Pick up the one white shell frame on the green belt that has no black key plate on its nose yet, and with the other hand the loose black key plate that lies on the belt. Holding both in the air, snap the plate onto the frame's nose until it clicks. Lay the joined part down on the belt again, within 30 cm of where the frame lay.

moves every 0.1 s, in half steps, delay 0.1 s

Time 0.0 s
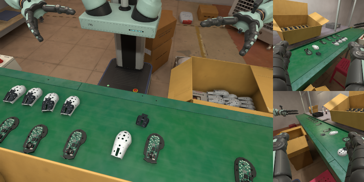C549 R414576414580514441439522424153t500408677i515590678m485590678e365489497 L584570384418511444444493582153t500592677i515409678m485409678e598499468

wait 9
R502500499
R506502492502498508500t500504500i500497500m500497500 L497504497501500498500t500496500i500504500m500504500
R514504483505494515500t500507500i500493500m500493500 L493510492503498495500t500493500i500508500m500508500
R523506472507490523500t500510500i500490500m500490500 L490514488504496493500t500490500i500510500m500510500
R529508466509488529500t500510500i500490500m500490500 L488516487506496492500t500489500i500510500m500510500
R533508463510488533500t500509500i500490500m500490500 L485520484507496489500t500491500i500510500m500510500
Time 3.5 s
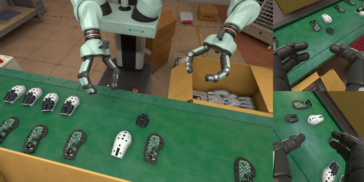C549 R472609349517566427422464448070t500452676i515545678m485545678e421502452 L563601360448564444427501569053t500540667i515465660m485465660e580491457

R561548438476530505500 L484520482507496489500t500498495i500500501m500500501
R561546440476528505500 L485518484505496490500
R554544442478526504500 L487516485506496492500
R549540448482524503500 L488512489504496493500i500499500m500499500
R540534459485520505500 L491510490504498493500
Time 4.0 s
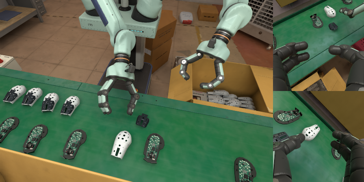C549 R487620331495551414415453477072t500452676i515546678m485546678e448526442 L558606355456572446425504566048t500536660i515466661m485466661e575492452

R527526473489514503500 L491510492503498495500
R512514486494508502500
hold
R498502501
hold
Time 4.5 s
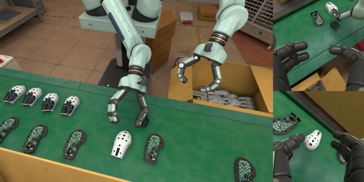C549 R493625324484544411414450491072t500452676i515546678m485546678e460541441 L557608354459574447425505565049t500537659i515465661m485465661e573492450

hold
R499502498
R498510488
R498520473
R498526465
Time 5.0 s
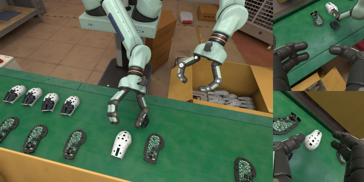C549 R493625324484544411414450491072t500452676i515546678m485546678e460542440 L557608354459574447425505565049t500537659i515465661m485465661e573492450

R498528465
R497530470
R495532476
R484528490
R472520504
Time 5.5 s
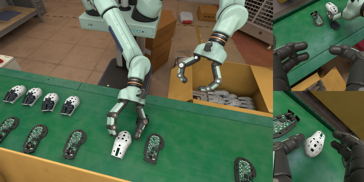C549 R493634315484544412414450491072t500452676i515546678m485546678e460556438 L557608354459574447424505565049t500537659i515465661m485465661e573492450

R465510515
R460506520
R457506517
R456506513
R463506509
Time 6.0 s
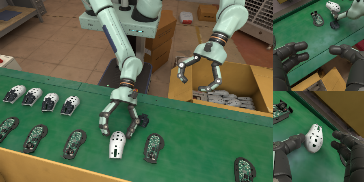C549 R484636318485543411414450491071t500453676i515546678m485546678e455550437 L557608354459574447425505565049t500537659i515465661m485465661e574492450

R470502505t500498500
R487490506t500498501
R500476508500498500500
R506466513500492494500
R501470518502488485500t500501500
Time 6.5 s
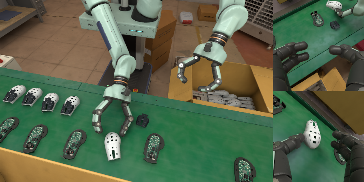C549 R479634320485543411414450490073t500451677i515546678m485546678e452544437 L557608354459574447425505565049t500537659i515465661m485465661e573492450

R493482519504484480500
R489494518504480478500
R487502519503478476500
R488506516505480475500
R489504514503482476500
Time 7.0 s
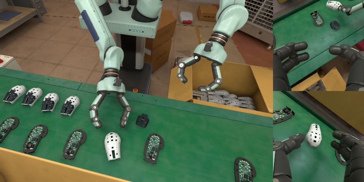C549 R478630325506546411409466476072t500452677i515546678m485546678e436534436 L557608354459574447425505565049t500537659i515465661m485465661e573492450

R491504513502482480500
R490504509502486485500
R493502506500488487500
R497502505
hold
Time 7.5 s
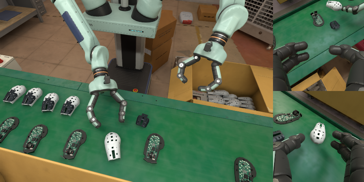C549 R476631328525546414409481464072t500452677i515546678m485546678e417536435 L557608354459574447425505565049t500537659i515465661m485465661e574492450

hold
hold
R502504493495500497500 L493504496503498497500
R505510488488502495500 L483508493505496494500
R506516484484504494500 L476514489507496494500
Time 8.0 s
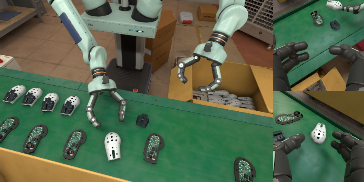C549 R476631328526544414409482463072t500452677i515546678m485546678e415538434 L557609354460575447424505565049t500537659i515465661m485465661e573492450

R506518479479504494500 L473518487508494493500
R508518479477504492500 L468520485510492493500
R506520479477504494500 L463522482512490490500
R506516479479504494500 L461524481512490490500
R506518479482504495500 L463522482512492490500
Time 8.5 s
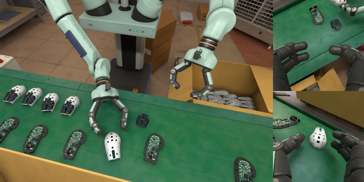C549 R478635322525527407407481470072t500452677i515546678m485546678e414555431 L549614350468581451421505561049t500537659i515465661m485465661e564492444

R507518481484502494500 L468520483510492491500
R507516483486502496500 L468516485508492491500
R505516482491502497500 L473516487508494491500
R505516482493502498500 L478514490507496494500
R504512486 L483512493505496496500
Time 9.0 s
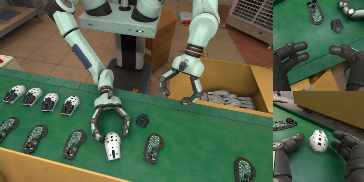C549 R480639317523514404405481475072t500452677i515546678m485546678e418570431 L541619346477587457417506555049t500537659i515465661m485465661e548494436

R503508491 L488508493503496497500
hold
hold
L500500500
hold
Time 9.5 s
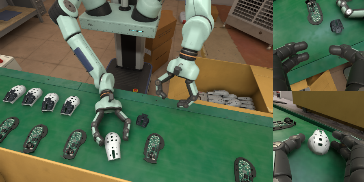C549 R480641314523512403405482475071t500452677i515546678m485546678e420573431 L538621344480589459416506554049t500537659i515465661m485465661e542495434

Rt500502499i500498500m500498500
Rt500505500i500495500m500495500
Rt500509500i500492500m500492500
Rt500511500i500489500m500489500
Rt500512500i500488500m500488500
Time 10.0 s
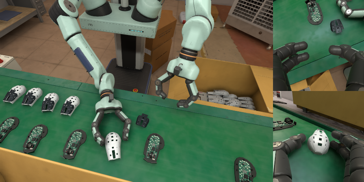C549 R480641314523512403405482475064t500456677i515542678m485542678e420573431 L538621344480589459416506554049t500537659i515465661m485465661e542495434

Rt500499500i500488500m500501500
Rt500503499i500500499m500497499
Rt500510497i500499499m500492498
Rt500517496i500496498m500486497 L500500500
Rt500517496i500492498m500485497
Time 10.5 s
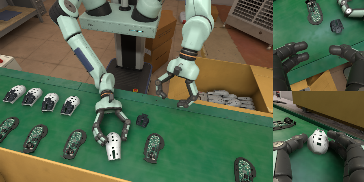C549 R480641314523512403405482475054t500460676i515532677m485540678e420573431 L538621344480589459416506554049t500537659i515465661m485465661e542495434

Rt500517496i500492498m500483497
Ri500494499m500481497
hold
Rt500514497i500497500m500479496
Rt500514497
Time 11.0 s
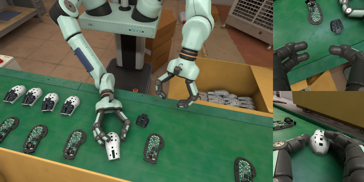C549 R480641314523512403405481475044t500466675i515523675m485541678e420573431 L538621344480589459416506554049t500537659i515465661m485465661e542495434

R498490501
R499478502
R500460506
R498448515i500498499m500478495
R495440533498504501500
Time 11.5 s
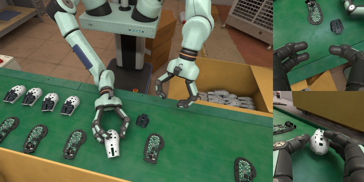C549 R480637315523512403405481475042t500467676i515521675m485540678e418569431 L538621344480589459416506554049t500537659i515465661m485465661e542495434

R495444552496508499500 L498500499501500498500
R493454567494510500500 L486506496506498498500
R490464576493510498500 L472512490511494497500
R489468581493512498500 L453518483519492494500
R489470581493512498500 L439524479525490492500
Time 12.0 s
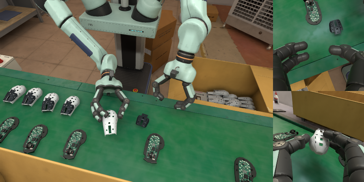C549 R479623330517509402404481482042t500467676i515521675m485540678e410558431 L535622343482591462415505552049t500537659i515465661m485465661e536497432

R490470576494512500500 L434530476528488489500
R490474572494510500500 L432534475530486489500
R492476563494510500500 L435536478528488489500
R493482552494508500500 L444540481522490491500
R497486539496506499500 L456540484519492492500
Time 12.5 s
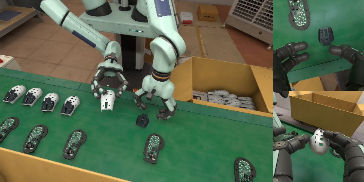C549 R475615349508504400402481492042t500467676i515521675m485540678e402558433 L519631338493599485410500544049t500537659i515465661m485465661e508515422

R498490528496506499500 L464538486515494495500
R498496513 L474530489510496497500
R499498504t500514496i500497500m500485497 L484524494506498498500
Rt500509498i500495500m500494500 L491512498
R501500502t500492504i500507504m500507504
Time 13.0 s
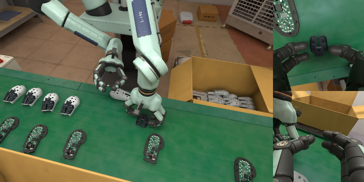C549 R475613355504502400402481496018t500480672i515519674m485520674e400560433 L510640335498600498408499539049t500537659i515465661m485465661e501531416

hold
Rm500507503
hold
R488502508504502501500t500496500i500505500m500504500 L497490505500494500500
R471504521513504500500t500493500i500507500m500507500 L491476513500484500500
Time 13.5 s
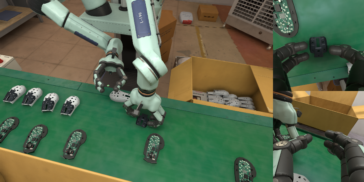C549 R475613356504502400402481496032t500472676i515526678m485526678e400561433 L510640335498600498408499538049t500537659i515465661m485465661e501532416

R450504536521506500500t500490500i500510500m500510500 L484466524500470500500
R436506544527506498500t500489500i500511500m500511500 L480464529502458499500
R432508546529508498500t500489500i500512500m500512500 L479472534502450499500
R436508544527508500500t500489500i500511500m500511500 L477482534502446499500
R448506536523506501500 L477490534502444499500
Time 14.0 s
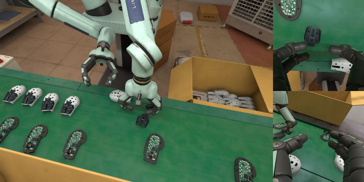C549 R460615366499522403402482497060t500458676i515540678m485540678e388553437 L505632342499600498400499504049t500537659i515465661m485465661e494524422

R460504527517506501500 L479496534502444499500
R476504516510504499500 L479500534502444501500
L479502534502444501500
L479502534502444499500e450508528
L479500534502444499500
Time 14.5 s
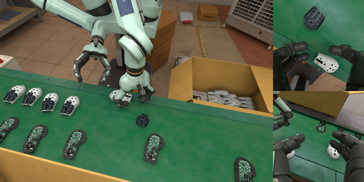C549 R453617372496533406402483498072t500452676i515546678m485546678e381546441 L500632351499600498412499453049t500537659i515465661m485465661e483522429

L479500534502444499500
L479500534502444499500
L479502534502446499500
L478500532502446499500
L480502531502450499500
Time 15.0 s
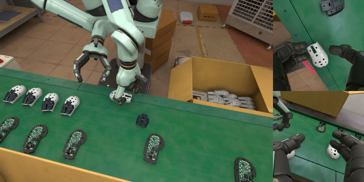C549 R453617371496533406402483498072t500452676i515546678m485546678e381546441 L494632360500600499447499415049t500537659i515465661m485465661e471524437

L483502528500454500500
L487500521500464500500
L488500516502474501500
L495500510502484501500
hold
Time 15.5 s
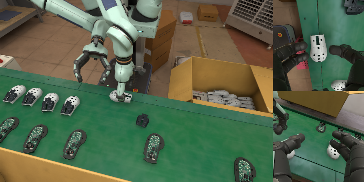C549 R453616371496533406402483498072t500452676i515546678m485546678e381546441 L490632366500600500477500403049t500537659i515465661m485465661e463526443

hold
L500516500500500500500
L500532500500498500500
L501540502
L500538500500498500500
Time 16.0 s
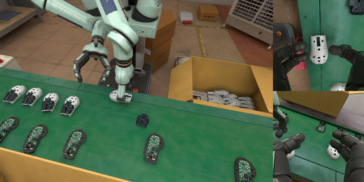C549 R453617371496533406402483498072t500452676i515546678m485546678e381546441 L490636367500600500481500402049t500537659i515465661m485465661e463529442

L501534502
L500530500
L500522500e493520498
L500514500
L500508500
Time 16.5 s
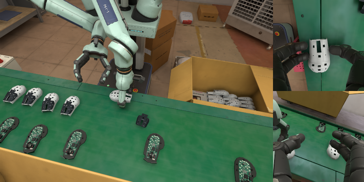C549 R453616371496533406402483498072t500452676i515546678m485546678e381546441 L490644367500600500482500402049t500537659i515465661m485465661e462534441

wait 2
Li500502500m500502500
Li500505500m500505500
hold
Li500505500m500500499
Li500505500m500499500
Lt500499500i500501500m500501500
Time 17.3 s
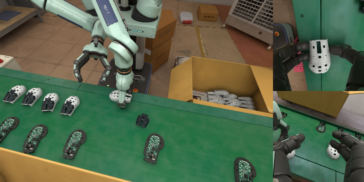C549 R453616372496533406402483498072t500452676i515546678m485546678e381546441 L490644367500600500482500402047t500537659i515469660m485467660e462535440

Lt500497499i500501499m500504499
Lt500494499i500503499m500506499
L498500501t500493498i500504498m500506498
L498496501
L500492500i500504499m500505499
L498488494i500504499
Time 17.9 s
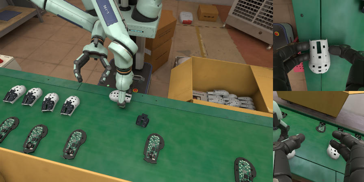C549 R453617371496533406402483498072t500452676i515546678m485546678e381546441 L490644367500600500482500402044t500535659i515471659m485468660e461535441

L494488487500502500500
L489492478500512500500m500505499
L487496471500526500500
L483500465500540500500
L480500460498552501500
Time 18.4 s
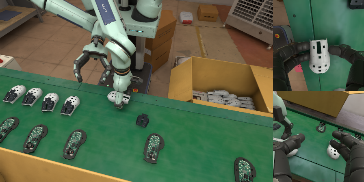C549 R453616371496533406402483498072t500452676i515546678m485546678e381546441 L488642362500600500472500404043t500535659i515471659m485468660e463535439

L476500455498558501500
L475500453498560501500
L474500456500562500500
L473498458500562500500
L473498464498562501500
